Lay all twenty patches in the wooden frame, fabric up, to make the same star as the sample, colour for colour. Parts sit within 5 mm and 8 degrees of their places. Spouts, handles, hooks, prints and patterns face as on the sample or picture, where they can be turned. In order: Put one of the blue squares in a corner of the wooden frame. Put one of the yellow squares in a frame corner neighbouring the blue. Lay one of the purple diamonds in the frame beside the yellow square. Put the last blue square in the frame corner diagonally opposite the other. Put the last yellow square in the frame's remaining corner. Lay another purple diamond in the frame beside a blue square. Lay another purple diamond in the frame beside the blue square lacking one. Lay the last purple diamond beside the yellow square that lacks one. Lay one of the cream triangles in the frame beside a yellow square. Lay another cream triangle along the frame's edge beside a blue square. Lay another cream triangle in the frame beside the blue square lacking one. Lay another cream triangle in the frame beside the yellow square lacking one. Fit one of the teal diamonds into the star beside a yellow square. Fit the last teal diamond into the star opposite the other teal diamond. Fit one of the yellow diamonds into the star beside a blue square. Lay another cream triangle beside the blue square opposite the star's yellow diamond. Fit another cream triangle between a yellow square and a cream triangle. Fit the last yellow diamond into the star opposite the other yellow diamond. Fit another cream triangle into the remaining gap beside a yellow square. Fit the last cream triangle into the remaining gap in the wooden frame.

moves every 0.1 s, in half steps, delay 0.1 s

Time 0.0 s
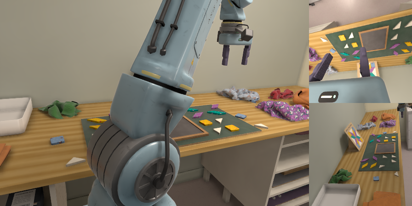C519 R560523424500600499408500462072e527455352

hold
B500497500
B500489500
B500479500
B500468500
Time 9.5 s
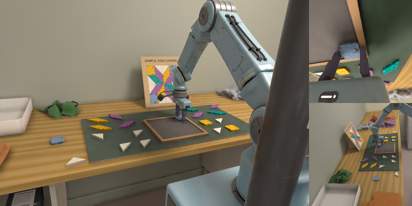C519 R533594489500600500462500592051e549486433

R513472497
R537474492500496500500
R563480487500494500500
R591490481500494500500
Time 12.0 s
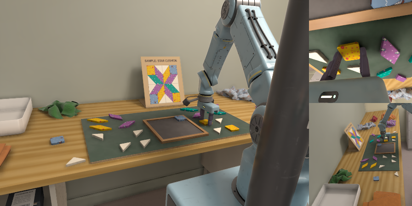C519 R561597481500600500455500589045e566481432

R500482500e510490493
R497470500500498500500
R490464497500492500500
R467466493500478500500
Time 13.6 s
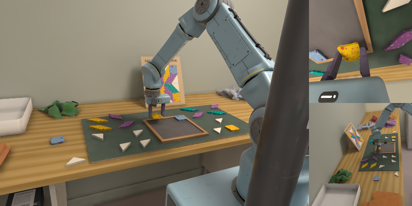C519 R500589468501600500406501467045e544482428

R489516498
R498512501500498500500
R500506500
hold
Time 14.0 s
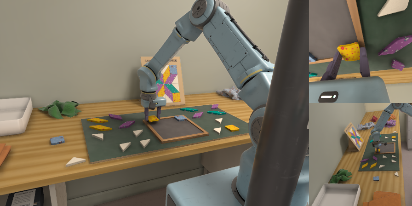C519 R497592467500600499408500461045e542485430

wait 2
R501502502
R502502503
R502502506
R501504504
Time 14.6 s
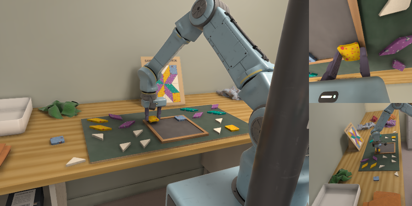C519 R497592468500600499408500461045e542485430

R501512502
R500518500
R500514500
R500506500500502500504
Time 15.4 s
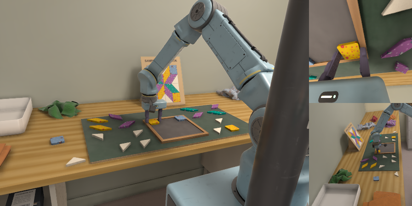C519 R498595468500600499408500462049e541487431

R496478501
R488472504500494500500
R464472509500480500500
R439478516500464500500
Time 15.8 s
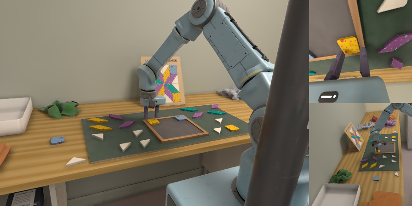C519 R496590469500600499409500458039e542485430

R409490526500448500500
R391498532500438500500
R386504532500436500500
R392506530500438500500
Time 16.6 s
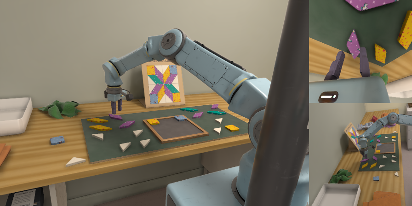C519 R457591479500600499464499407039e519511434

R497512502
R498508501500500500500
hold
hold
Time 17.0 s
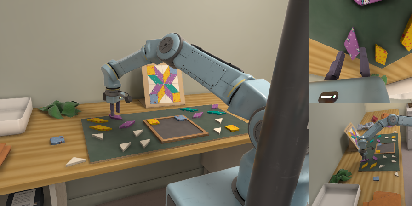C519 R457593480500600499465499406039e517514434

hold
R501506502
R502512503
R502516503
R501514502
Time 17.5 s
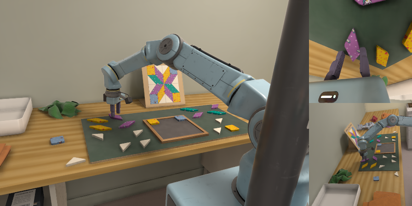C519 R457595480500600499465499406039e517515434

R501510502
R500506500
hold
hold
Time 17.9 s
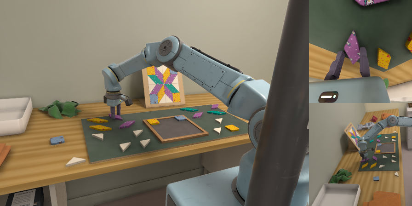C519 R457597480500600499465499406039e517516434

R500500500500500500491
hold
hold
R500500500500500500497
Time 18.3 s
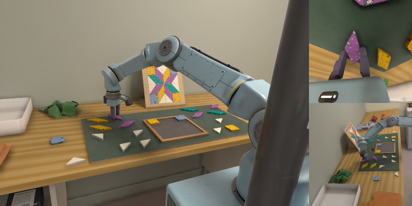C519 R457597480500600499465499406032e517516434

R500498500
R500490500
R501482502
R504472499
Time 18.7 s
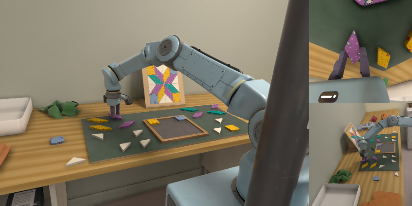C519 R457595480500600499465499406032e517516434

R510466497
R530466493
R552472488e552444506
R575484480500502500500e569436508
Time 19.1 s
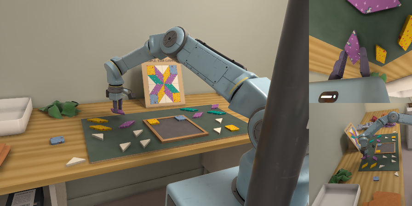C519 R462589479500600499465500406032e521509434

R592494475
R601498474
R603500474
R605500473500502500500
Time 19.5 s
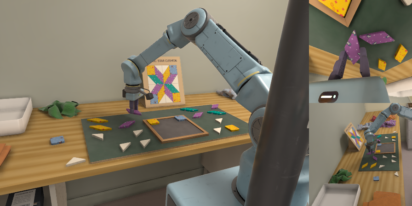C519 R482587474500600500464500407032e537495435

R602500472
R601502474
R595506476499500498500
R575512480
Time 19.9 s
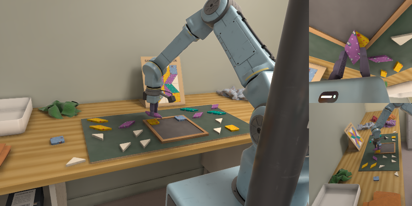C519 R505588468500600500463500407032e552484432

R553516487
R525516493500502500500
R509514498
R502510499
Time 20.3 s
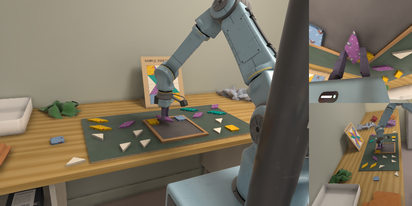C519 R514591465500600500462499407032e558481431

R500508500
hold
hold
hold
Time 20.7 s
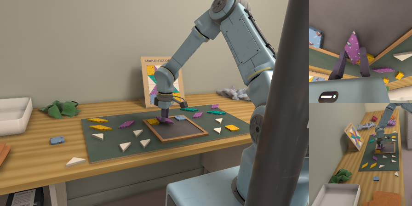C519 R514592465500600499462500407032e558481431

R500502500
R502504499
R502512499e503510508
R500518500
R500514500
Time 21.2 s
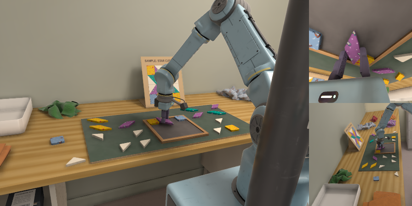C519 R515594465500600499462500407032e558482432

R500504500500498500510
R500502500500498500503
R500500500
R500494500
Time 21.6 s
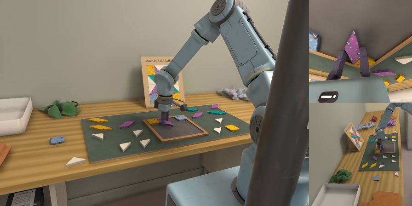C519 R515595465500600499463499407035e558484433

R500486500500500500517
R496478498
R491472494500498500500
R469474486500492500500
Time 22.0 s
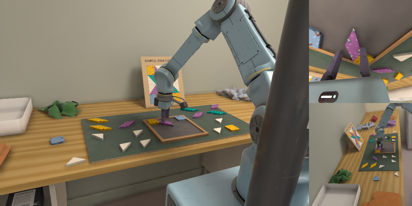C519 R514592465500600500463500407051e559482432

R445480477500486500500
R418488465500478500500
R402496457500474500500
R392500451500472500500
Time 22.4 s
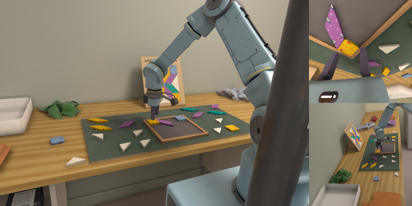C519 R500588459500600500476500403052e552480429

R391500450500470500500
R390500451500470500500e431526495
R390500451500470500500e431532495
R390502451500470500500
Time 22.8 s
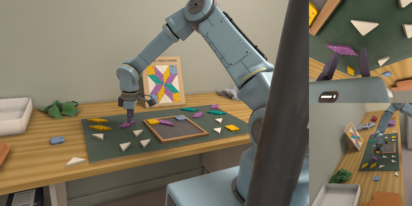C519 R476588448500600499498499400052e537485427

R388500449500470500500
R391500453500472500500
R392500454500472500500
R391502453500470500500
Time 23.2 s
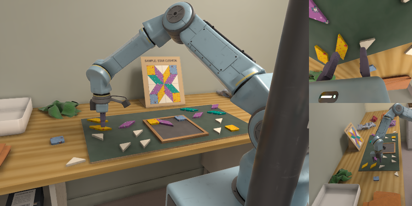C519 R451588437501600499521499402052e520492423

R392502451501472502500
R392504451500472503500
R400508455500472500500
R422516467500478500500
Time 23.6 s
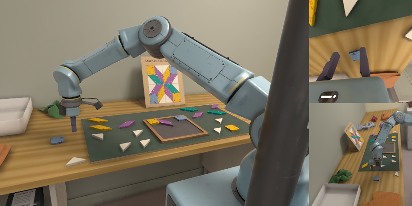C519 R427588427501600499542499409052e503503416

R446522476501486502500
R472524489
R489522496500498500500
R497514500
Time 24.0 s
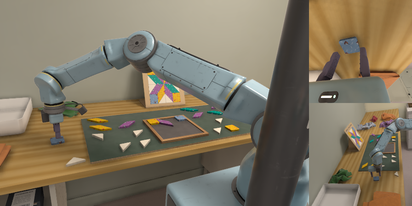C519 R417593422501600500550500413052e492514409

R500508500e503508508
hold
hold
hold
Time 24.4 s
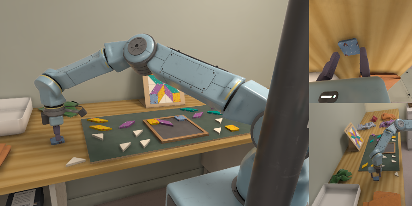C519 R417595422501600500550499414052e492516410

R500500500
hold
R498504501
R498510504
R498516504
R498518504
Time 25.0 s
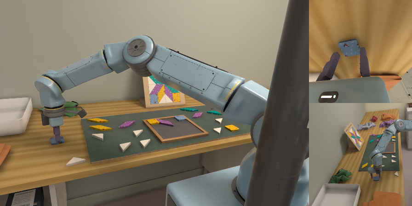C519 R417596423501600500550499414052e492517410

R498516501
R500510500
R500504500500498500492
hold
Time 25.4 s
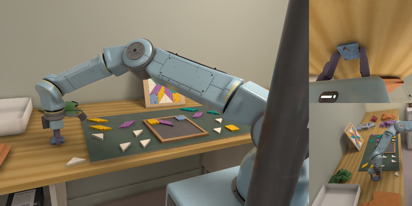C519 R417599423501600500551499414052e491519410

hold
hold
R500494500
R500484500
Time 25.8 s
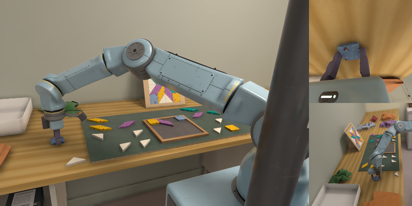C519 R417599423501600500551499414046e491519410

R503470500500502500500
R506460501500504500500
R522458503500512500500
R548462506500524500500
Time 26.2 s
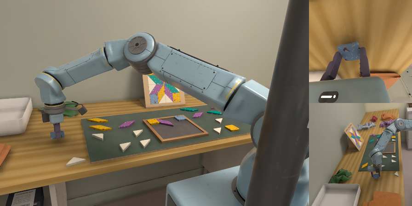C519 R418592423501600500549499413045e492515410

R576472510500538500500
R598486513500552500500
R615496515500560500500
R623500517500562500500e582430525
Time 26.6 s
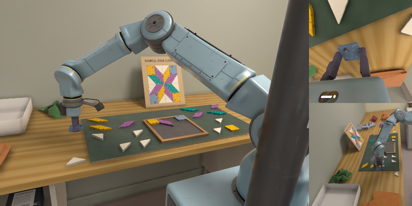C519 R436587426500600500518500402045e504500414

R621500516497562500500e579438518
R621500516497564500500e574440504
R622500515500564500500e570442497
R622500515500564500500
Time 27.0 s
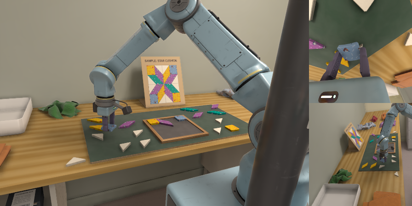C519 R463587429500600499470499405045e522485418

R622500518499564498500
R622500518499562498500
R618502516499560498500
R615504515499560498500
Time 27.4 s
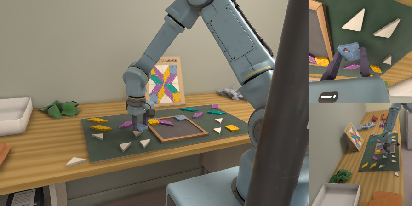C519 R490587433500600499429499430045e536473416

R599510515500552500500
R574516511500538500500
R545516506499524498500
R520516503
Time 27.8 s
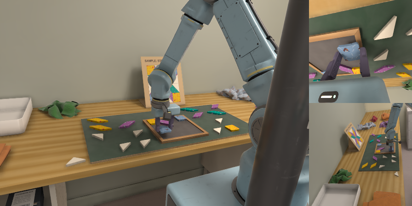C519 R510590435499600499409499459045e545468414

R506514501502502499500
R500510500
hold
hold
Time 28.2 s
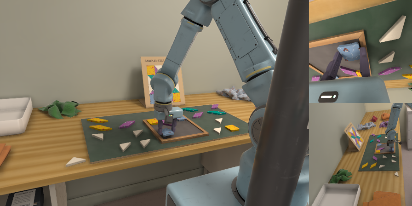C519 R511592435500600500408500461045e544469415

hold
R500502503
R500506503
R500512500
R500516500
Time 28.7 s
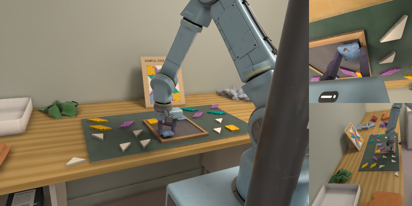C519 R511593436500600500408500461045e544470415

R500512500
R500504500500502500504
hold
hold
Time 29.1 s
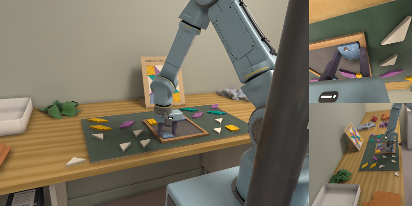C519 R511595436500600500408500462049e542471416

R499494498
R499486498500500500503
R503478500
R511474504
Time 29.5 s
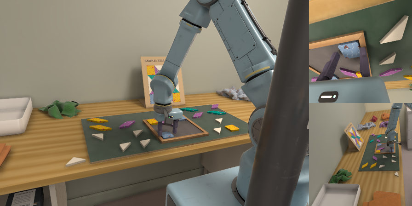C519 R511593435500600500408500462052e543470415

R531476511
R555480519e552486503
R580488529
R599496535
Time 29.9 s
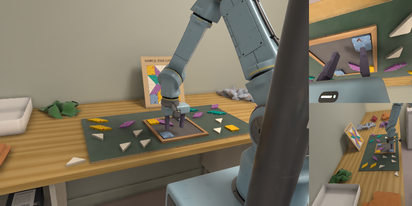C519 R520588439500600500408500462052e551467414

R606500537
R609500537
R612500538
R613500539
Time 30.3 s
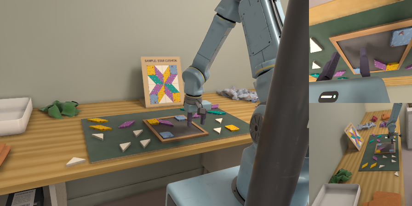C519 R543588447500600500408500462052e567466416

R612500538
R609500537
R608502539e577514502
R599506535e570518502
